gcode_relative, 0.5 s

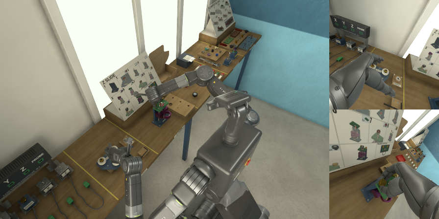R 552 -57 172, 1 0 -100, 60 -80 0, 16, tips 10 31 124, 24 61 125, 6 63 125, -10 42 56, -22 42 51. L 441 304 213, 49 -59 -64, -77 -64 0, 96, tips 15 12 123, 21 -106 124, 4 -106 125, -13 -107 122, -28 -104 102. Base. Camera -135 555 1145, 47 -48 -74, -73 -68 -2

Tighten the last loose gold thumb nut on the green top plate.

T1 G91 G1 X0.4 Y-0.9 Z0.6 A-0.4 B0.1 C-14.3 S0.5
T1 M100 (thumb) 3.7 0.8 0.2
T1 M100 (ring) 0.1 1.7 -0.5
T2 G91 G1 X0.3 Y0.0 Z-0.1
